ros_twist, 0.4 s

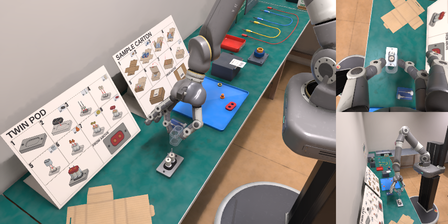R 476 95 161, 16 49 -86, 97 -23 5, 28, tips 0 -28 176, 30 97 176, 0 24 178, -30 95 176. Camera 289 750 880, 23 -69 -68, -95 -31 -1

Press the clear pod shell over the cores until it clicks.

twist: {linear: {x: 0.024, y: 0.066, z: -0.105}, angular: {x: 0.00, y: 0.00, z: -0.06}}
gripper: {position: 0.013}
thumb: {thumb_x: 0.000, thumb_y: 0.000, thumb_z: 0.000}
index: {index_x: 0.000, index_y: 0.000, index_z: 0.000}
middle: {middle_x: 0.000, middle_y: 0.000, middle_z: 0.000}
ring: {ring_x: 0.000, ring_y: 0.000, ring_z: 0.000}
